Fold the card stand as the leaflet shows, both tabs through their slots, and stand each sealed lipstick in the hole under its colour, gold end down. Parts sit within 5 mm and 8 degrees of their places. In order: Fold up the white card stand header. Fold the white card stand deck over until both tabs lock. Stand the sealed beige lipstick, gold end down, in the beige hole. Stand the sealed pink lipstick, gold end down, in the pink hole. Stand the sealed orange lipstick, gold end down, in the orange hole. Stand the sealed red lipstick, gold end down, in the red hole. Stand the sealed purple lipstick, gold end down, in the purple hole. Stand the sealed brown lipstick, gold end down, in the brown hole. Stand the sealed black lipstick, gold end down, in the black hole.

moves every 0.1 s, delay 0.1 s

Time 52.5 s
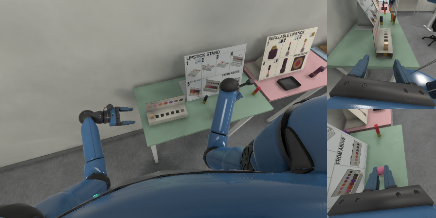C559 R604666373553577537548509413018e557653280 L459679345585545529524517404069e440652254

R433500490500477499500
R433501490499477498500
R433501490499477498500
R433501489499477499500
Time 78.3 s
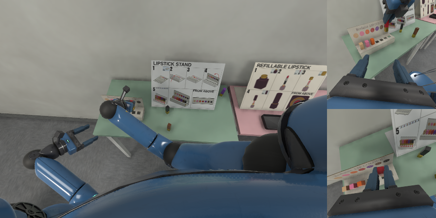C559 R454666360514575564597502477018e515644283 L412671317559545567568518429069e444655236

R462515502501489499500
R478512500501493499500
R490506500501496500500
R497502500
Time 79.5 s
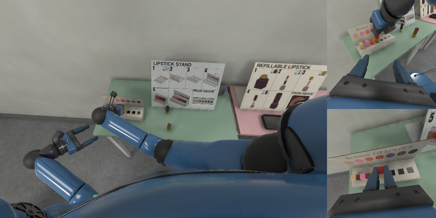C559 R439677360506574567600500491018e507639284 L412671317559545567568518429069e444655236

R500503500
hold
hold
hold
R501504500
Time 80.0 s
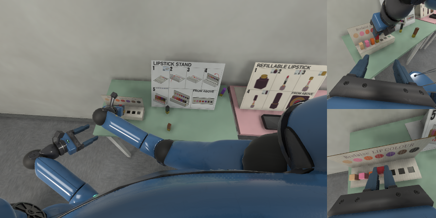C559 R439678360506574567600500491018e507639284 L412671317559545567568518429069e444655236

R501509500
R500514500
R500517500
R500515499
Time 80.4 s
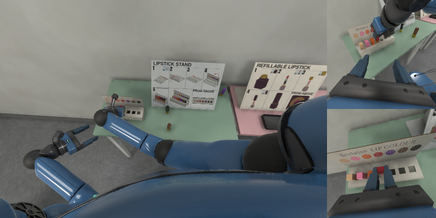C559 R439682360506574567600500491018e507639284 L412671317559545567568518429069e444655236

R500510499500500500510
R500505499500500500506
R500501500
hold
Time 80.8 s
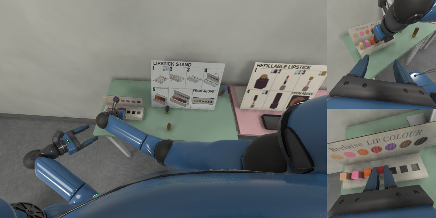C559 R439687360506574567600500491018e507639284 L412671317559545567568518429069e444655236

hold
hold
hold
hold
R499493495
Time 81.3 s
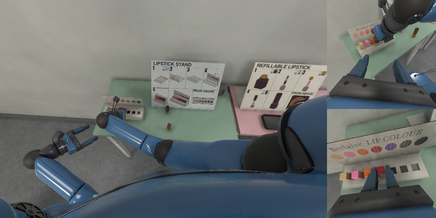C559 R439687360506574567600500491024e507639284 L412671317559545567568518429069e444655236

R500485489
R505477483499502501500
R513473482498505503500
R533478490497511508500
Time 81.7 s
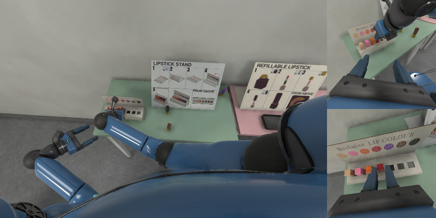C559 R441680354506575566599501489024e510642281 L412671317559545567568518429069e444655236

R553485499495516511503
R563489504495518511500
R565490505495519511505
R564492505496520510500
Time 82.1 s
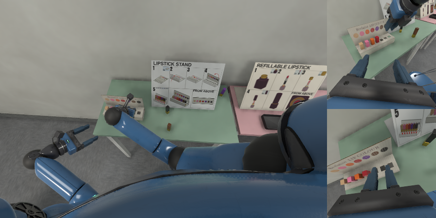C559 R460673354508580560594514470024e522648279 L412671317559545567568518429069e444655236

R564493506497520508500
R564494508498520507500
R565495509498521506504
R565497510498522505500
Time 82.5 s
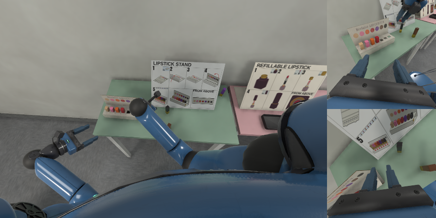C559 R492670357513584552576525440033e538652276 L412671318559545567568518429069e444655236

R565498510499522505500
R565499510499522505500
R565499510499522506505
R565499510498521507500
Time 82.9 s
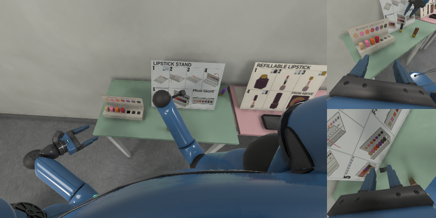C559 R516669361521587545554528421033e543653274 L412671317559545567568518429069e444655235

R564498510498521507500
R564497510499520508500
R564497509499520509500
R563496508499519510500
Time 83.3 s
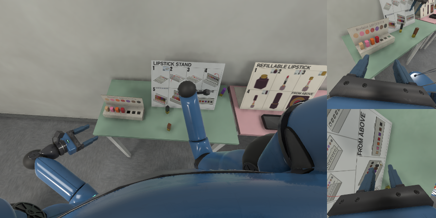C559 R544669365522591536524531408038e549653276 L412671317559545567568518429069e444655236

R563496508500517511503
R562496509500516513500
R561496510500516514500
R559498514499515514500
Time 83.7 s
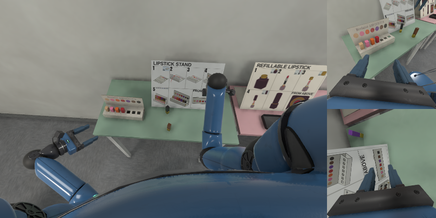C559 R572667369514595530493531405038e556652283 L412671317559545567568518429069e444655236

R555503520498514515500
R548508531496512515500
R540511539494510514500
R529511540492509511500
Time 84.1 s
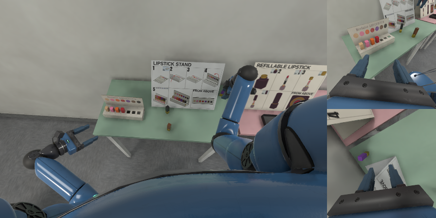C559 R596668379497597525467522408041e569645298 L412671318559545567568518429069e444655236

R519511538492507509500
R511509533493505507500
R506505524494504504500
R502502515496503502500
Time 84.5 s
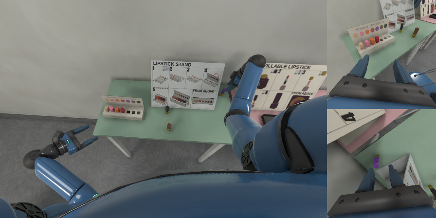C559 R606674395484598513455505411041e580630316 L412671317559545567568518429069e444655235

R499501507498501501500
hold
hold
hold
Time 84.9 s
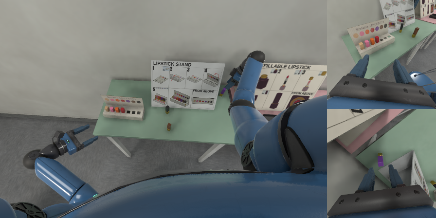C559 R606674399481598510453500412041e583624322 L412671317559545567568518429069e444655236

hold
R499507501501502501500
R498515502502504502496
R497521502502505503500
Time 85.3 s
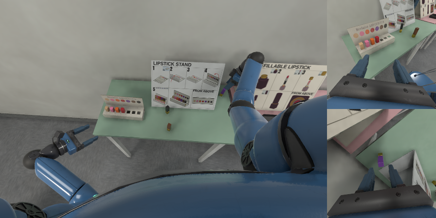C559 R606677400481598511451500413041e582624322 L412671317559545567568518429069e444655236

R496524503502504503493
R496522503
R496516502
R498508501
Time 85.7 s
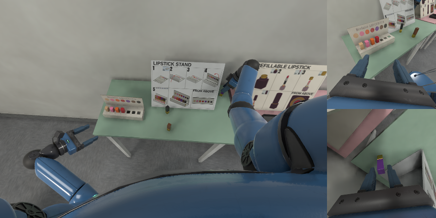C559 R604686401478597514447500415034e582625321 L412671317559545567568518429069e444655236

hold
R500499500
R500499500500500500478
hold
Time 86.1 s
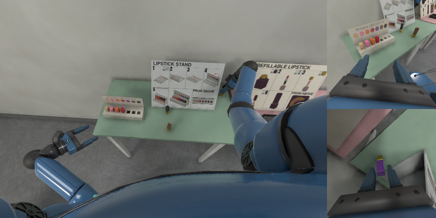C559 R604688401478597514447500415020e582625321 L412671317559545567568518429069e444655236

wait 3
R500500500500500500493
hold
hold
R500491500
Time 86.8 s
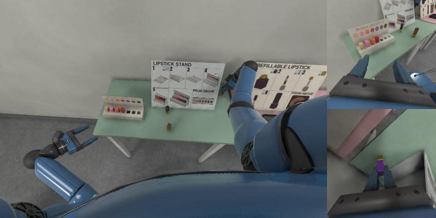C559 R604688401478597514447500415018e582625321 L412671318559545567568518429069e444655236

R500482498500501500500
R499479487501504498500
R498479475501507496500
R495480467502509495500
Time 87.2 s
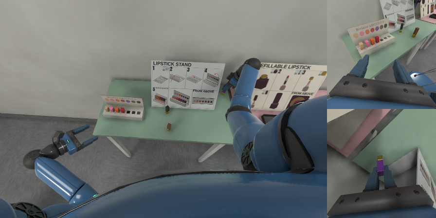C559 R603680397481597516443502418018e581628318 L412671317559545567568518429069e444655235

R490483461502511494500
R484487457502512493500
R475487455503514491500
R465486453505517490500
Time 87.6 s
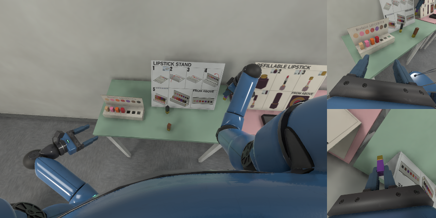C559 R596672378497597523429515431018e568646296 L412671317559545567568518429069e444655236

R456487458507518491500
R448489466510518492500
R443491475512516495500
R439493482514513499500
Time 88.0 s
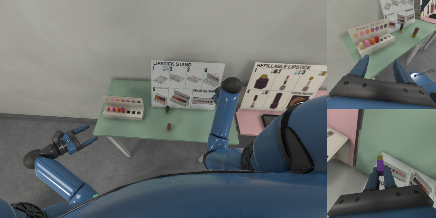C559 R578667363515593534417531453018e557653279 L412671318559545567568518429069e444655236

R437495486513509504500
R436496488512507507500
R434497489510505510500
R433497490508503513500
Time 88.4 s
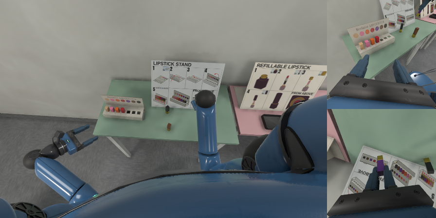C559 R550665357516586549410533472018e552655262 L412671318559545567568518429069e444655236

R432498490506502514500
R432499491503502515500
R432500493499502515500
R432501495497502514500
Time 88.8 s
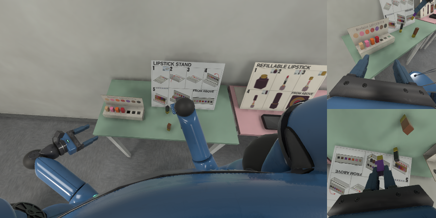C559 R521664353501584554404515477018e553655259 L412671318559545567568518429069e444655236

R433502497495503512500
R433503499493504511500
R433504502492505509500
R434505506490507507500
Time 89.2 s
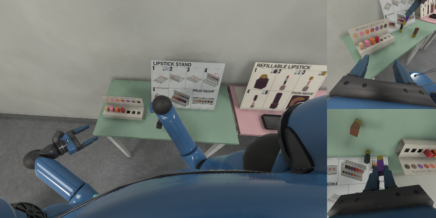C559 R492665351489587548401497483018e545654269 L412671317559545567568518429069e444655236

R436506510489508503500
R437507512489509500500
R440508514490510498500
R445510515491510496500
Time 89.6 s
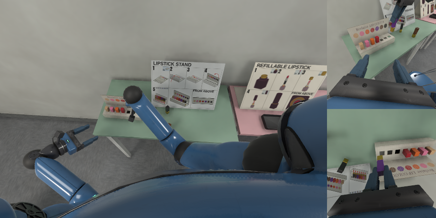C559 R464668356493594535400493498018e526647285 L412671317559545567568518429069e444655235

R457510513493508496500
R473508509496505497500
R486504504498502498500
hold
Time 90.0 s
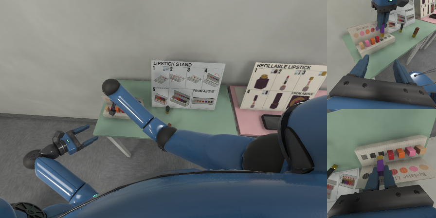C559 R449672361502596526400500509018e509635296 L412671317559545567568518429069e445655235

hold
hold
R500505500
R499510500
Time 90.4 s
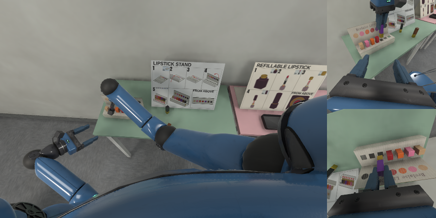C559 R447672361502597526400500509018e507634297 L412671318559545567568518429069e444655236

R499511500500501500500
R500510499
R500508499
R500506500
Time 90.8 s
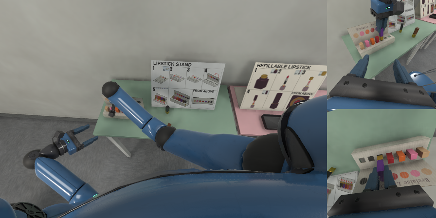C559 R447678361503597526400500509018e508634296 L412671317559545567568518429069e444655236

R500503500
hold
hold
hold
R500503500
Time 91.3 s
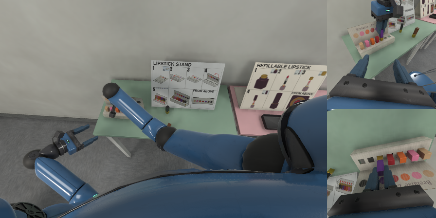C559 R447679361503597526400500509018e508634296 L412671317559545567568518429069e444655236

R500508500
R500514500
R500518500
R500515500
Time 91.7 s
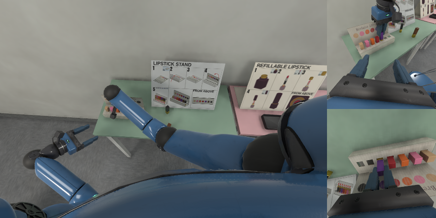C559 R447684361503597526400500509018e508635296 L412671317559545567568518429069e444655236

R501510500500500500510
R501505500500500500506
hold
hold
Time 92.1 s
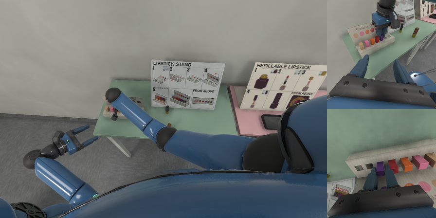C559 R447687361503597526400500509027e508635296 L412671317559545567568518429069e444655236

hold
hold
R500492497
R500484495500499500500
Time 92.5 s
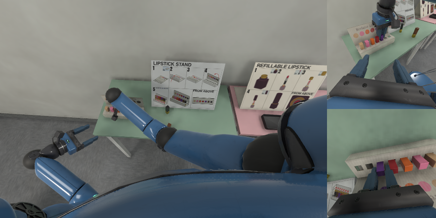C559 R448687361503597526400500509024e508635296 L412671317559545567568518429069e444655235

R502477492500497499500
R507473489500493496503
R518480485501480491500
R527490483503468486505
